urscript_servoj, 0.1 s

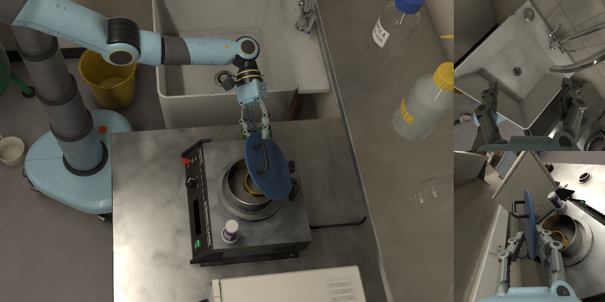R joints 44 -1 38 -74 -84 -39, 610 -450 275, 8 -95 -29, -72 15 -67, 21. L joints 30 0 90 0 -95 -136, 601 241 276, 41 0 -91, 64 -71 29, 104. Torso joints 736. Camera 390 -1029 1378, 11 44 -89, 99 -11 6
servoj([0.7709, -0.0160, 0.6676, -1.2989, -1.4670, -0.6810]) # right
rq_move(204) # right
servoj([0.5188, -0.0004, 1.5675, 0.0000, -1.6659, -2.3670]) # left
rq_move(0) # left
set_torso([0.736])

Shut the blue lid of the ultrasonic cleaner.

servoj([0.7165, -0.0188, 0.6968, -1.3306, -1.4671, -0.5333]) # right
